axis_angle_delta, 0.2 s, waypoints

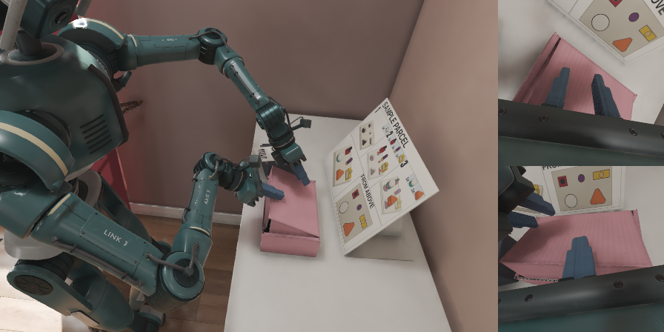R 518 27 131, 86 8 -50, 9 -100 0, 0. L 595 102 126, 50 -19 -84, 21 -92 33, 32. Base. Camera 390 -603 764, 5 76 -65, 100 -3 5

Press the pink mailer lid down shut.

right position: -0.9 0.1 -3.7; rotation: -0.09 1.00 -0.02 3.8; gripper: 0.0
left position: -3.3 3.3 -0.2; rotation: -0.59 -0.35 0.73 17.5
base: 0.0 0.0 0.0
